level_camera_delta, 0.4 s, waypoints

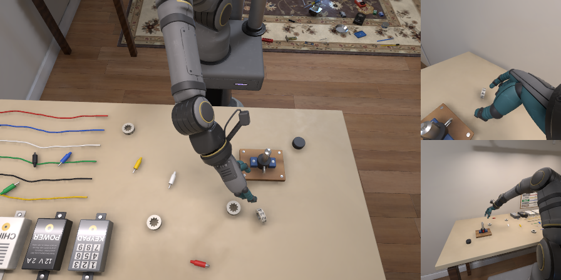R 102 571 199, 52 84 14, 16 7 -98, 36, tips 13 6 104, 13 73 105, 5 37 63. Base. Camera 677, 2 88 48, 100 -2 0

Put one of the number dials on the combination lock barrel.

R518557439499478474501t500500500i500500500m500500500 B500500500
